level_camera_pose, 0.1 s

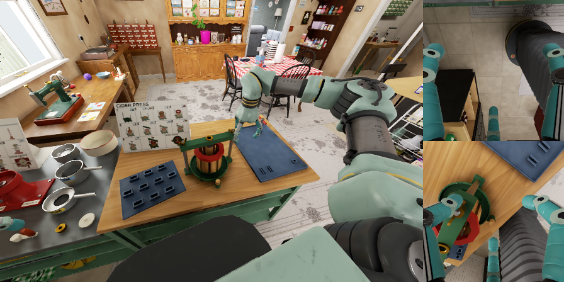R 150 415 492, 0 100 1, 36 1 -93, 93, tips 0 -57 147, 46 27 146, -46 27 147. L -433 307 32, 0 100 0, 74 0 67, 142, tips 0 82 147, 71 -41 147, -71 -41 147. Base. Head -22 43. Camera 671, 1 68 73, 100 -2 0
R537604373500600501536501407093t500500500i500500500m500500500 L392577258500600500574500567142t500500500i500500500m500500500 B500500500 E500500

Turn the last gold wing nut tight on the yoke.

R537604367500600500537500407092t500504500i501501500m499500500
